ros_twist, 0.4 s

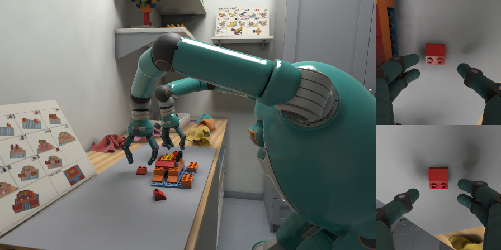R 472 -244 59, -20 -15 -97, 83 -55 -8, 53, tips 0 -36 145, 12 35 146, -12 35 146. L 556 -13 59, 1 1 -100, 100 7 1, 53, tips 0 36 146, 12 -34 147, -12 -34 146. Base. Camera 259 883 338, 14 -98 -16, -99 -14 1

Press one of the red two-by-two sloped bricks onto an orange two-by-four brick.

right_twist: {linear: {x: 0.000, y: 0.000, z: 0.000}, angular: {x: 0.00, y: 0.00, z: 0.00}}
right_gripper: {position: 0.054}
right_thumb: {thumb_x: 0.000, thumb_y: 0.000, thumb_z: 0.000}
right_index: {index_x: 0.000, index_y: 0.000, index_z: 0.000}
right_middle: {middle_x: 0.000, middle_y: 0.000, middle_z: 0.000}
left_twist: {linear: {x: -0.013, y: 0.018, z: -0.043}, angular: {x: 0.00, y: 0.00, z: 0.02}}
left_gripper: {position: 0.043}
left_thumb: {thumb_x: 0.000, thumb_y: -0.013, thumb_z: 0.000}
left_index: {index_x: 0.000, index_y: 0.013, index_z: 0.000}
left_middle: {middle_x: 0.000, middle_y: 0.013, middle_z: 0.000}
cmd_vel: {linear: {x: 0.000, y: 0.000}, angular: {z: 0.000}}
